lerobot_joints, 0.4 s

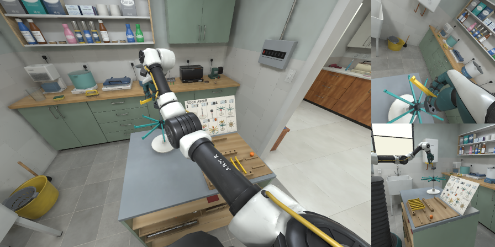R joints 81 -4 48 14 -93 -22, 701 -141 403, 3 -2 -100, 86 50 2, 4, tips 15 38 124, 24 58 125, 6 56 125, -10 43 56, -22 42 51. Torso joints 455. Base. Camera 72 -40 692, 72 -34 -60, -43 -90 0
{"j1.pos": 80.9, "j2.pos": -4.1, "j3.pos": 47.8, "j4.pos": 13.9, "j5.pos": -92.9, "j6.pos": -21.8, "grip.pos": 4, "thumb_x.pos": 15.5, "thumb_y.pos": 37.9, "thumb_z.pos": 124.4, "index_x.pos": 23.5, "index_y.pos": 57.6, "index_z.pos": 124.9, "middle_x.pos": 5.9, "middle_y.pos": 56.2, "middle_z.pos": 125.0, "ring_x.pos": -9.7, "ring_y.pos": 43.0, "ring_z.pos": 56.3, "little_x.pos": -21.9, "little_y.pos": 41.9, "little_z.pos": 51.3, "t1.pos": 455.3, "forward.pos": 0.0, "left.pos": 0.0, "turn_left.pos": 0.0}

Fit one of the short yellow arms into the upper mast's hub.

{"j1.pos": 80.9, "j2.pos": -4.4, "j3.pos": 45.3, "j4.pos": 15.3, "j5.pos": -90.8, "j6.pos": -24.8, "grip.pos": 0, "thumb_x.pos": 16.3, "thumb_y.pos": 46.9, "thumb_z.pos": 122.2, "index_x.pos": 22.5, "index_y.pos": 53.7, "index_z.pos": 123.5, "middle_x.pos": 5.5, "middle_y.pos": 51.6, "middle_z.pos": 122.7, "ring_x.pos": -9.8, "ring_y.pos": 43.3, "ring_z.pos": 56.2, "little_x.pos": -21.4, "little_y.pos": 41.1, "little_z.pos": 52.1, "t1.pos": 455.3, "forward.pos": 0.0, "left.pos": 0.1, "turn_left.pos": 0.0}
